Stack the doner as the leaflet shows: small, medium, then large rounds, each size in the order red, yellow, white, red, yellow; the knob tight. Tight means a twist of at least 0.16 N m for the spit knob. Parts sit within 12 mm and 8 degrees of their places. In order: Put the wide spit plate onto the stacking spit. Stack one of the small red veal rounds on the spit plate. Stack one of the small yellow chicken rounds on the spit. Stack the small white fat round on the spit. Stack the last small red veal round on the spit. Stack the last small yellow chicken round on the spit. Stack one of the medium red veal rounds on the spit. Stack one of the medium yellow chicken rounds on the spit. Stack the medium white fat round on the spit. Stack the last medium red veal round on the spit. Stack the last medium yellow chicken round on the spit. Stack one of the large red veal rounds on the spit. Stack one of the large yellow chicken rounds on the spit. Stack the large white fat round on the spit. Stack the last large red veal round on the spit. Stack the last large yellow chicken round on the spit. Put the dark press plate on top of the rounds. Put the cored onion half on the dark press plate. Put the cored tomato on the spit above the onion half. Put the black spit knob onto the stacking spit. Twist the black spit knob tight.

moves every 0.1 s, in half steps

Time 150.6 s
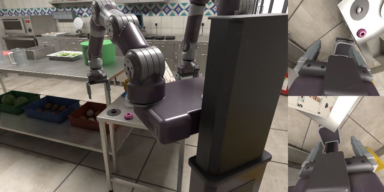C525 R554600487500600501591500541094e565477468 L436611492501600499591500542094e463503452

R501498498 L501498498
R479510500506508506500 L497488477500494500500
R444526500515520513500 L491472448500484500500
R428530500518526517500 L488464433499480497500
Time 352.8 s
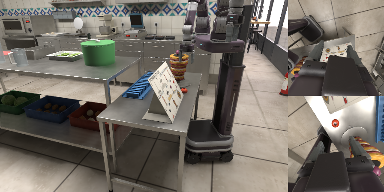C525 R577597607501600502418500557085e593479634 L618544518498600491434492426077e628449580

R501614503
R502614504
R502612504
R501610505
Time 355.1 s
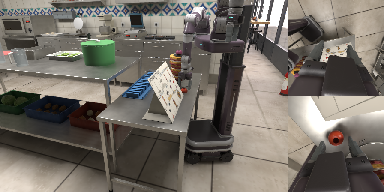C525 R577649607500600500418500557074e585524620 L618544518498600491434492426077e628449581

R502534501
R501522503499500502500
R501510503
hold
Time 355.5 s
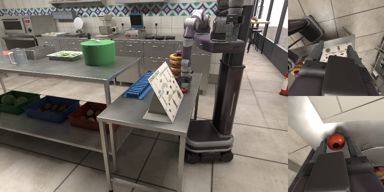C525 R577654607500600500417500556069e585529620 L618544518498600491434492426077e628449581

hold
R502498501500500500497
R502498501500500500496
hold
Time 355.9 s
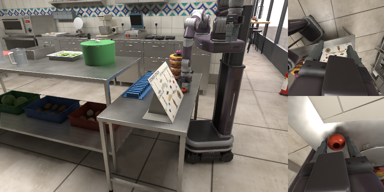C525 R577654607500600500417500556065e585529620 L618544518498600491434492426077e628449581

R499498502500500500497
hold
R501500503500500500497
hold
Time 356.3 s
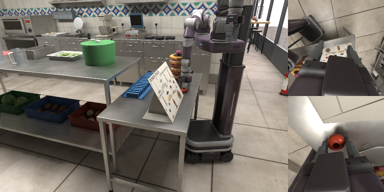C525 R577654607500600500417500556059e585529620 L618544518498600491434492426077e628449581

R502498501500500500497
R500498500
R499498502500500500497
hold
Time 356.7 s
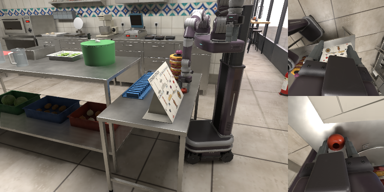C525 R577654607500600500417500556055e585529620 L618544518498600491434492426077e628449581

hold
R502494501
R501470503500500500497
R498442508500498500496
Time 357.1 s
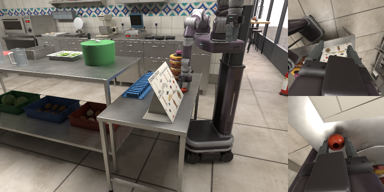C525 R577651607500600500417500556053e585526620 L618544518498600491434492426077e628449581

R493410519501496498509
R488386532501494498497
R487378543502492497496
R488382549504490498509
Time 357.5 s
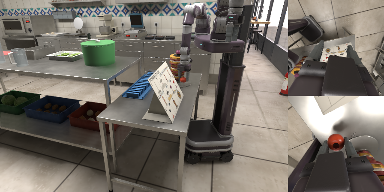C525 R575629613501600500415501553053e583504626 L618544518498600491434492426077e628449581

R487382550504492498500
R487382555502492497500
R488382557501490498500
R491384559501490498500
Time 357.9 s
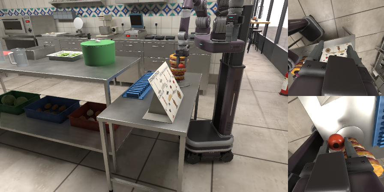C525 R572604625502600500411501546052e585480641 L618544518498600491434492426077e628449580

R493388563501490498497
R494390566501490498500
R496392571500492500500
R498394575500492500509
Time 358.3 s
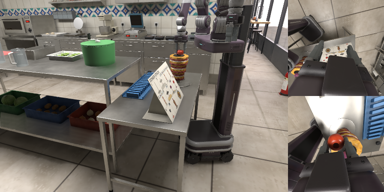C525 R571580639502600499408502540051e595461660 L618544518498600491434492426077e628449580

R502402580502490501500
R505410584502492501500
R506432573502494501500
R507456555503496502500
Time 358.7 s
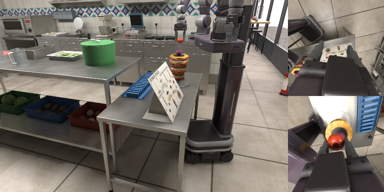C525 R572561655500600498406501534052e611451678 L618544518498600491434492426077e628449580

R504478530
R498492511
hold
hold
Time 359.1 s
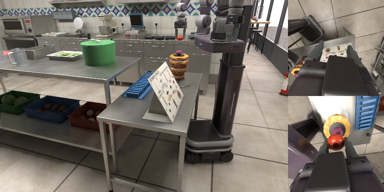C525 R572558659500600500406500534052e614450680 L618544518498600491434492426077e628449580

hold
hold
R503508511
R502518520498498499500
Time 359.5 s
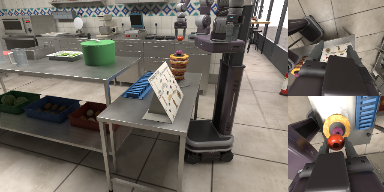C525 R572560660500600500406500533052e614450680 L618544518498600491434492426077e628449580

R501522522
R501522522
R501520514
R501520505
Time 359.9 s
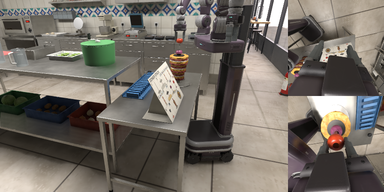C525 R572565664500600500406500533052e611451680 L618544518498600491434492426077e628449580

R501526503
R500536500
R502544501
R499546502
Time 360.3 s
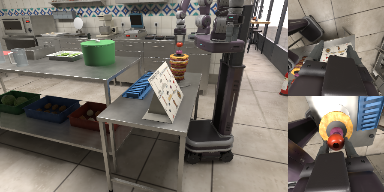C525 R573573664501600500406501533052e603454677 L618544518498600491434492426077e628449580

R499540502
R501530503499500502523
R502516501
R502506501
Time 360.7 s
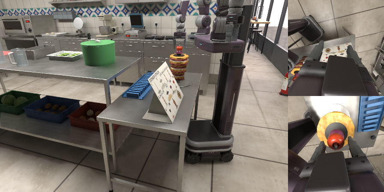C525 R572579663500600499406500533075e597458674 L618544518498600491434492426077e628449580

hold
hold
R499500502
hold
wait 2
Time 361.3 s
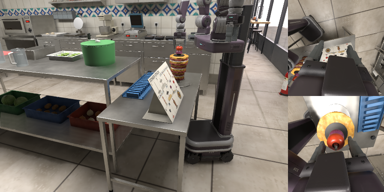C525 R572579663500600499406500533075e597458674 L618544518498600491434492426077e628449580

R502472501
R499442506
R490426529502502497500
R479428557504504493500
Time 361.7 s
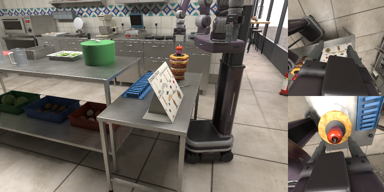C525 R572569666500600500406500533075e606453679 L618544518498600491434492426077e628449580

R454468580502508492500
R433516593503510490500
R422552591505508491500
R420570586503508495497
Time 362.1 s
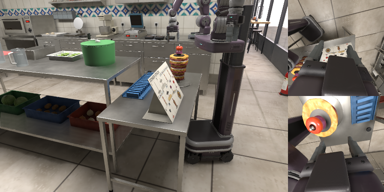C525 R559570684507600501408506539075e595456684 L618544518498600491434492426077e628449580

R423580580502508497496
R430582577503508499500
R431586576502508501500
R432590574501508503500
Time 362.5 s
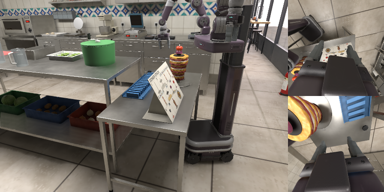C525 R543587701510599500411509544071e572471694 L618544518498600491434492426077e628449580

R434592575501506503500
R434594575501506503500
R436596574501508505500
R439596573503508506500
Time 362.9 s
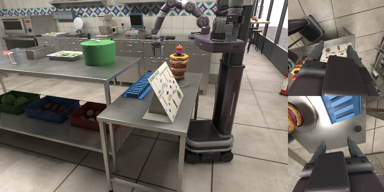C525 R528608717510600499413509549071e558493706 L618544518498600491434492426077e628449580

R442596573502508508500
R442598573502508508500
R445598572501508510500
R451596569503506511500
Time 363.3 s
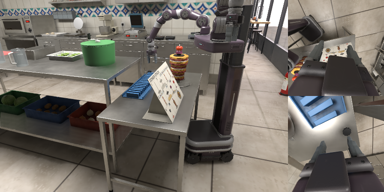C525 R516629732506600498416506554071e553518716 L618544518498600491434492426077e628449580

R464578558503506511500
R476556542503504511500
R487530523
hold
